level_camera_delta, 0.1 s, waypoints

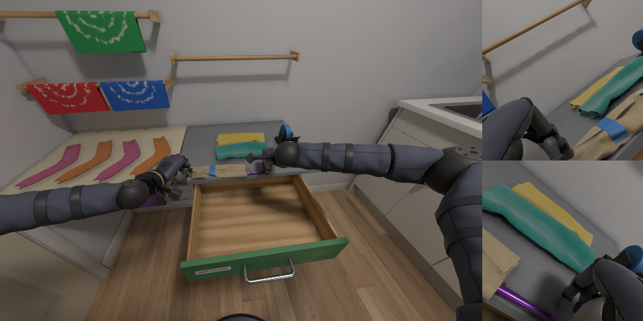R 100 441 491, -2 98 17, -10 -17 98, 10, tips 14 28 125, 15 63 126, 6 43 74, -10 41 65, -22 40 59. L -190 407 440, 23 81 55, -18 59 -79, 0, tips 21 -44 80, 17 -46 124, 7 -43 75, -10 -40 66, -22 -39 60. Base. Head 0 39. Camera 1257, 0 63 78, 100 0 0

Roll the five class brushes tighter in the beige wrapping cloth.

R500500500500500500496t501505500i500500500m500500500r500499501l501499501 L500501500501500500500t500500501i499499500m500500500r500500500l500500500 B499500500 E496499
